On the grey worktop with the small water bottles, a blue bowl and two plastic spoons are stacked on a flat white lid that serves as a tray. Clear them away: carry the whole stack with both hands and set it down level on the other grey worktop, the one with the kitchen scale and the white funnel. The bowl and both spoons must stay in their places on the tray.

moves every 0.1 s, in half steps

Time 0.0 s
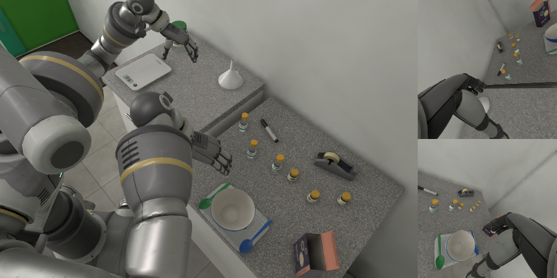C555 R502638331500600500600500493081t513490603i518589604m503590605r489590602l476588586e486595252 L480647432500600500400500507080t513510603i518411604m503411605r489410602l476412586e405662441

hold
R498506497503504501500t500503501i500497501m500496500r500496500l500497501 L507506496496498500500t500497501i500503501m500504500r500504500l500503501e497494502
R495516491505510501500t500507501i500493501m500493500r500493500l500495503 L516514488488496503500t500493501i500507501m500507500r500507500l500505503e488486507
R491528482509520504500t500510501i500490501m500490500r500490500l500493504 L529526475476494507500t500490501i500510501m500510500r500510500l500507504e493484509
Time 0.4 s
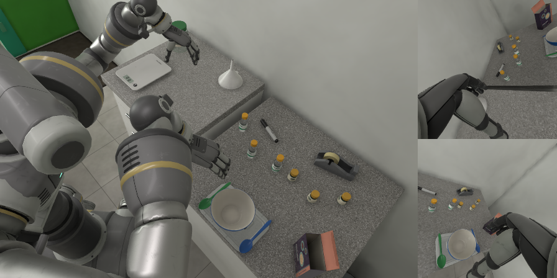C555 R501641330499600503599501488077t513494604i518584606m503585605r490585602l476585588e486596252 L482649430498600494400499505077t513506604i518416606m503415605r490415602l476415588e404660442

R488540477514528503500t500511500i500489500m500489500r500490500l500494503 L541536464468490510500t500489500i500511500m500511500r500511500l500506503
R485550472518536503500t500504500i500498500m500499500r500494500e498520478 L555542451461488512500t500489500i500510500m500511500r500511500l500507503
R483558468520540507500t500506500i500498500m500498500r500494500l501495502e496514474 L564546436456488517500t500489500i500510500m500511500r500511500l500507502
R485560467523544507500t500502500i500499500m500498500r500499500l501496502e495524473 L570546426456488520500t500489500i500511500m500511500r500511500l500509502e546490507
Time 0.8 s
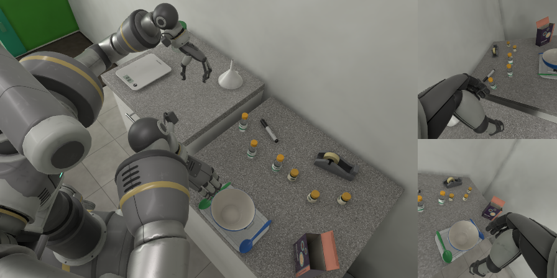C555 R498652324498599517592508462063t513503605i518578606m503579605r490576602l477578591e486600247 L494658418489593465401488499051t513493605i518429606m503429605r490429602l477425591e408658443

R483562468523546507500t500504500i500496500m500495500r500497500 L569544417458488523500t500488500i500511500m500512500r500511500l500510501e555484509
R484560470522544505500i500496500m500495500l500498501 L566538411463490524500t500489500i500511500m500512500r500511500l500511500
R486558473522544505500t500505500i500499500m500499500 L562534409467490527500t500490500i500511500m500511500r500511500l500511500
R488552477520540507500t500501500m500499500 L558526409473492525500t500492500i500506500m500505500r500505500l500511500
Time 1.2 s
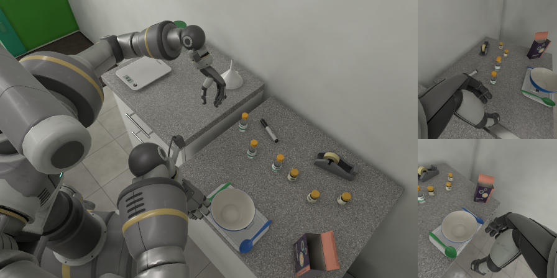C555 R495664318502594533575521437055t513506605i518574606m503575605r490574602l477575592e485610241 L507666398477577441405469497025t513480605i518443606m503443605r490442602l477438592e421651446

R490546480517536506500t500502500i500499500m500499500 L548520417479494524500t500497500i500505500m500504500r500505500l500505500e572464503
R491542485516534504500t500499500 L541516421483494522500i500501500m500501500l500504500
R492546484519538505500t500499500 L542518414485492525500t500497499i500504499m500502499r500502500
R492552484522542505500 L544520399489492528500t500500499i500501500m500501500l500501500
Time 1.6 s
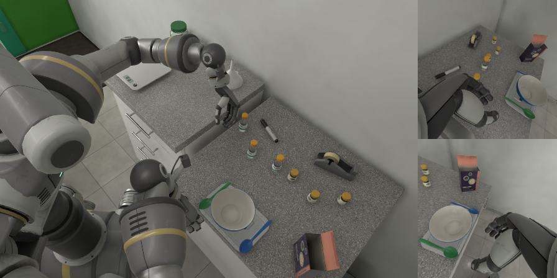C555 R493674315509589545554533423055t513506605i518573606m503574605r490574602l477575592e484620237 L516670381467564430413451497018t513477604i518446605m503445605r490445602l477443592e438650444

R492554484523544507500 L543520390494494529500t500499500i500501500
R492554484523546507500 L539518390498494532500t500495499i500502499m500501500
R495552487522546505500 L533518396502490531500t500493499i500503499m500502499
R494552490524546504500 L529518401509488530500t500500501i500499500m499500500
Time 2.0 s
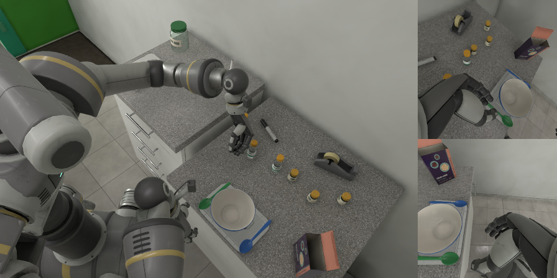C555 R492685312522581554524549416055t513506605i518573606m503574605r490574602l477575592e481632232 L524673357457555428427433492012t513472603i518449604m503447605r490445602l477443592e459660428

R496550493525546506500e480546482 L524520408514488527500t500503501m500499500
R499548494523546507500 L522522417517486525500
R501546497522546505500 L519526428522482522500
R502548499525548506500 L518528438527480519500
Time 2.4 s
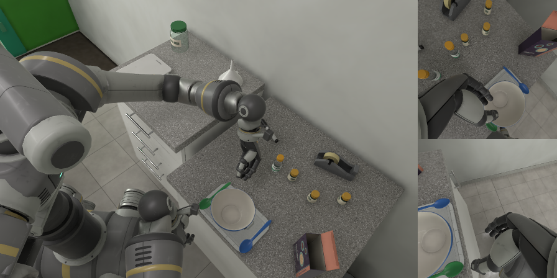C555 R493695311538573557493564423055t513506605i518573606m503574605r490574602l477575592e476642229 L529679341456557431442423474017t513476605i518446605m503445605r490445602l477443592e473662412

R503546501525546506500 L521528450530478515500
R502544503523546507500 L525526464532476511500
R504540507522544505500 L526526482535472507500
R506538506522542505500 L528524492534472503500e529476464
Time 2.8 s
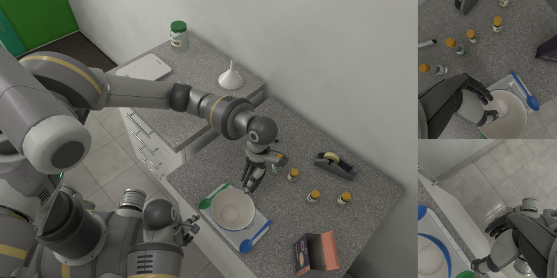C555 R494704312553565554467574442055t513506605i518573606m503574605r490574602l477575592e471653228 L535685334463569438455429446018t513476605i518446605m503445605r490445602l477443592e482659401

R506532506519536505500 L527518502529474499500e525468480
R504524507514528503500 L525512511526478496500e519472489
R502518508508520502500 L520508514519484496500
R505512504505514501500 L512504509512490497500
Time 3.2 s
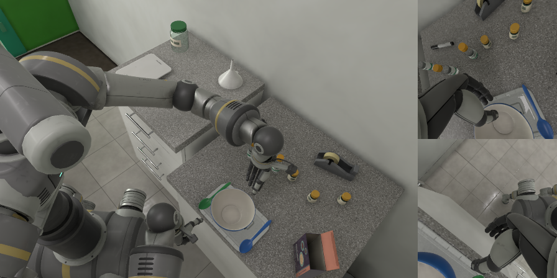C555 R495709313562562548455578457055t513506605i518573606m503574605r490574602l477575592e468659228 L540687337473580446463440429018t513476605i518446605m503445605r490445602l477443592e486654397

L508502505506494499500
R500500500503502501500
L500500500
hold
R501500502
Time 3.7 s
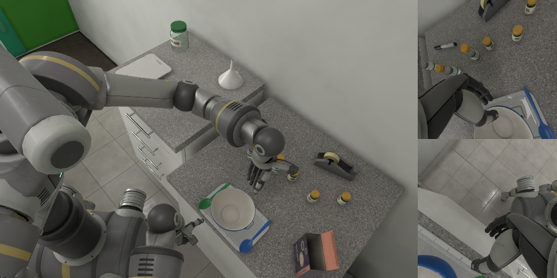C555 R495709313562562548454579459055t513506605i518573606m503574605r490574602l477575592e467659228 L541687337474581447464441427018t513476605i518446605m503445605r490445602l477443592e487654396

R502506511
R506512522
R519520531
R531526535
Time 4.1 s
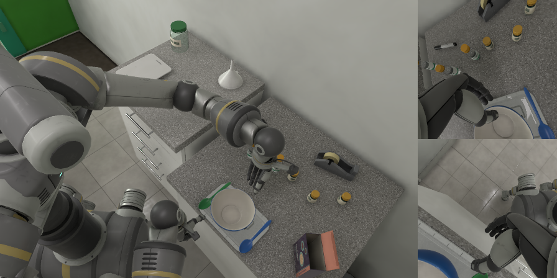C555 R497712317562562548454579459055t513506605i518573606m503574605r490574602l477575592e469661232 L541687337474581447464441427018t513476605i518446605m503445605r490445602l477443592e487654396

R532528530
R526524524
R516518516
R507514508
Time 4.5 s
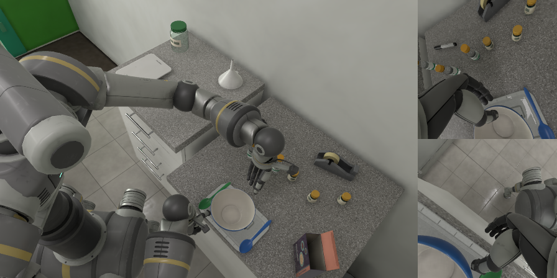C555 R503717323562562548454579459055t513506605i518573606m503574605r490574602l477575592e471664238 L541687337474581447464441427018t513476605i518446605m503445605r490445602l477443592e487654396

R504512502e502498503
R503512501
R498508497500498500500
R494506490500494500500
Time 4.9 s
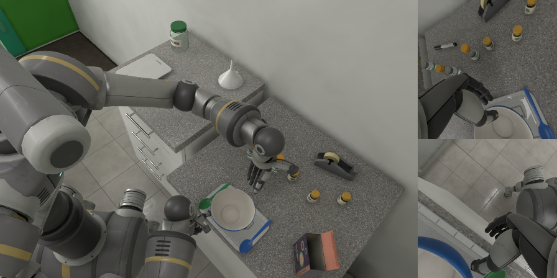C555 R503719323562562549454579459056t513505604i518573606m503574605r490574602l477575592e471664239 L541687337474581447464441427018t513476605i518446605m503445605r490445602l477443592e486654396

R493502481500490500500
R492500475500484500500
R491500470500482500500t500503500
R491500470500482500500 L500500500
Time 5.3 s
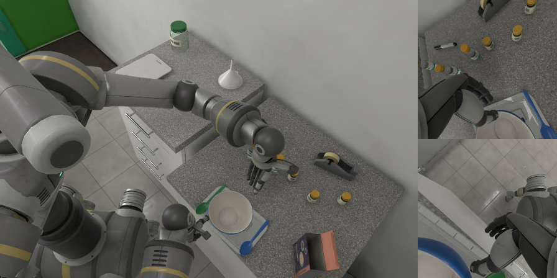C555 R501719318557562555459579454057t513504604i518573606m503574605r490574602l477575592e469662233 L541688337474581447464441428018t513476605i518446605m503445605r490445602l477443592e486654396

R494500478500484500500t500503500
R496500486500490500500t500503500
R499496494500494500500t500503500
R501488497
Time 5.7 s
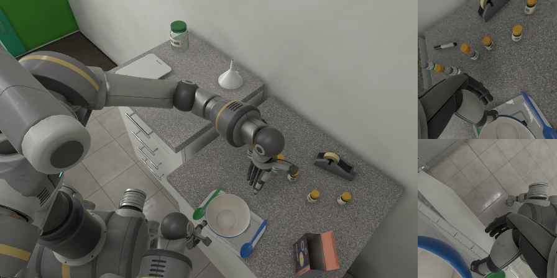C555 R500719315552562559463579451056t513505604i518573606m503574605r490574602l477575592e468660229 L541688337474581447464441427018t513476605i518446605m503445605r490445602l477443592e486654396

R498484497t500503500
R495484491t500501500
R489490486t500499500
R487494482
